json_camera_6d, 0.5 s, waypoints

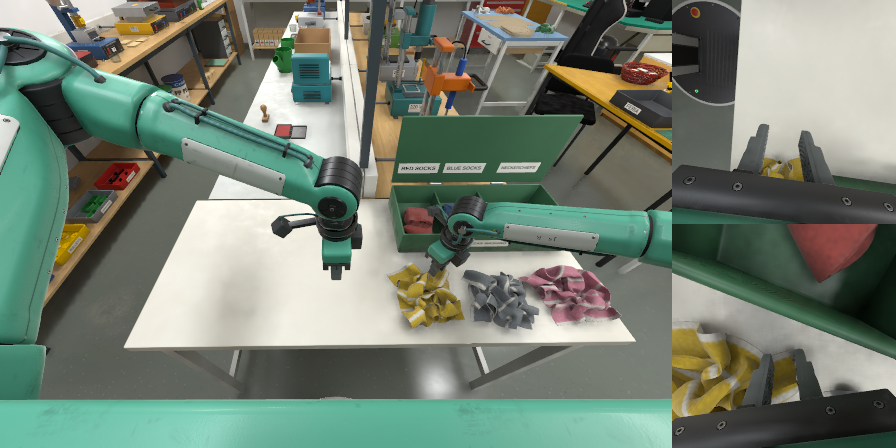R 280 124 710, -2 67 74, 85 -38 37, 24. L 0 85 529, 0 66 75, -1 -75 66, 34. Base. Head 0 49. Camera 630, 0 -66 -75
{"right": {"position": [0.280, 0.124, 0.710], "rotation": [-0.531, -0.638, 0.558, 0.847, -0.381, 0.370], "gripper": 0.024}, "left": {"position": [0.000, 0.085, 0.529], "rotation": [-1.000, 0.007, -0.010, -0.012, -0.755, 0.656], "gripper": 0.034}, "base": [0.000, 0.000, 0.000], "head": [-0.001, 0.849]}

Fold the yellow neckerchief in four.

{"right": {"position": [0.275, 0.128, 0.710], "rotation": [-0.530, -0.640, 0.556, 0.847, -0.385, 0.365], "gripper": 0.009}, "left": {"position": [0.001, 0.085, 0.529], "rotation": [-1.000, 0.007, -0.010, -0.012, -0.754, 0.656], "gripper": 0.034}, "base": [0.000, 0.000, 0.000], "head": [-0.001, 0.848]}
